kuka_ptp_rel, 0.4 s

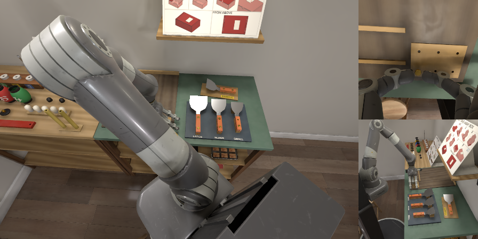R joints -31 34 -50 130 35 42 70, 451 -91 27, 0 -1 -100, -69 -73 1, 12, tips 0 -19 158, 30 125 157, 0 17 160, -30 124 157. Torso joints 734. Base. Head -40 56. Camera -5 111 771, 43 -36 -83, -64 -77 0

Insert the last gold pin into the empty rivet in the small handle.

PTP_REL {A1 0.52, A2 0.38, A3 0.57, A4 -0.01, A5 0.69, A6 -0.41, A7 -0.40}
GRIP(6.6)
SET_thumb({thumb_x 0.0, thumb_y 5.3, thumb_z -0.1})
SET_middle({middle_x 0.0, middle_y -3.8, middle_z -0.2})
